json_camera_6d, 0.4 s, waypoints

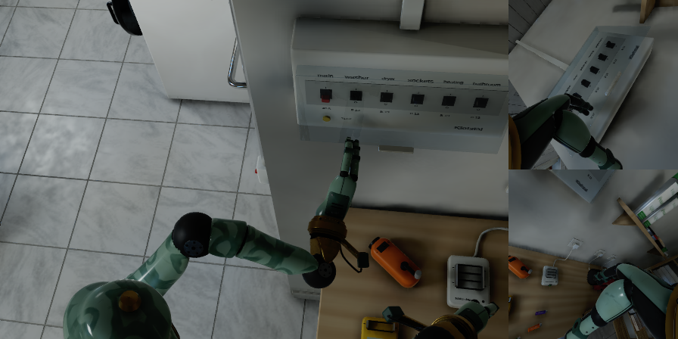R 325 253 1024, 11 47 87, 80 -57 21, 81, tips 13 -10 103, 18 89 104, 3 90 105. L 162 -5 1156, 13 -57 81, -21 79 58, 81, tips 13 10 103, 18 -89 104, 3 -90 106. Camera 2298, -11 -47 -87
{"right": {"position": [0.325, 0.253, 1.024], "rotation": [-0.592, -0.675, 0.441, 0.798, -0.565, 0.207], "gripper": 0.081, "thumb": [0.013, -0.010, 0.103], "index": [0.018, 0.089, 0.104], "middle": [0.003, 0.090, 0.105]}, "left": {"position": [0.162, -0.005, 1.156], "rotation": [0.970, 0.244, 0.013, -0.205, 0.786, 0.583], "gripper": 0.081, "thumb": [0.013, 0.010, 0.103], "index": [0.018, -0.089, 0.104], "middle": [0.003, -0.090, 0.106]}}

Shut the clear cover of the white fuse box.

{"right": {"position": [0.325, 0.253, 1.023], "rotation": [-0.592, -0.675, 0.441, 0.798, -0.566, 0.206], "gripper": 0.081, "thumb": [0.013, -0.010, 0.103], "index": [0.018, 0.089, 0.104], "middle": [0.003, 0.090, 0.105]}, "left": {"position": [0.163, -0.012, 1.161], "rotation": [0.971, 0.237, 0.019, -0.203, 0.787, 0.582], "gripper": 0.081, "thumb": [0.013, 0.010, 0.104], "index": [0.018, -0.089, 0.104], "middle": [0.003, -0.089, 0.106]}}
